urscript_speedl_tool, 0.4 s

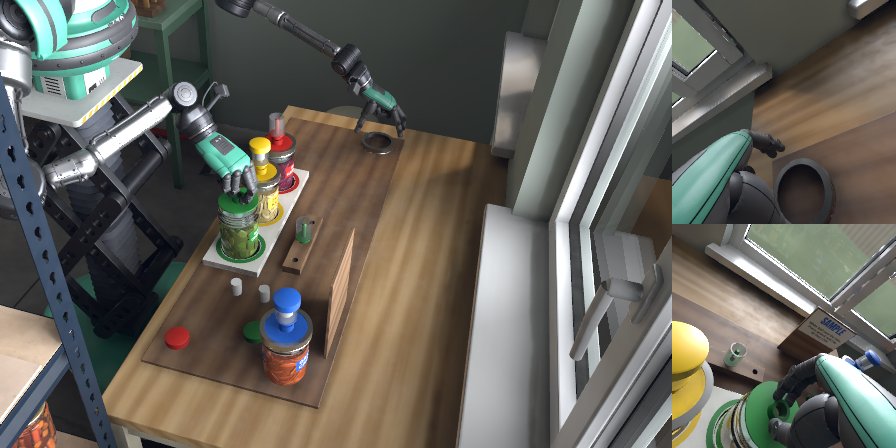R -146 793 993, 5 100 -2, 87 -5 -50, 18, tips 15 31 124, 24 64 125, 6 65 125, -10 43 56, -22 42 50. L 180 905 1441, 0 100 0, -100 0 0, 96, tips 15 12 123, 24 -105 124, 6 -106 126, -10 -40 66, -22 -39 59. Base. Camera 963, 5 65 75, 100 -7 0

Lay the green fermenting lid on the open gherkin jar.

speedl(in_tool([0.000, -0.004, 0.031, 0.00, 0.00, 0.00]), a=5) # right
rq_move(246) # right
set_thumb([0.000, 0.000, 0.000]) # right
set_index([0.000, 0.000, 0.000]) # right
set_middle([0.000, 0.000, 0.000]) # right
set_ring([0.000, 0.000, 0.000]) # right
set_little([0.000, 0.000, 0.000]) # right
speedl(in_tool([0.000, 0.000, 0.000, 0.00, 0.00, 0.00]), a=5) # left
rq_move(0) # left
set_thumb([0.000, 0.000, 0.000]) # left
set_index([0.000, 0.000, 0.000]) # left
set_middle([0.000, 0.000, 0.000]) # left
set_ring([0.000, 0.000, 0.000]) # left
set_little([0.000, 0.000, 0.000]) # left
set_base([0.000, 0.000, 0.000])
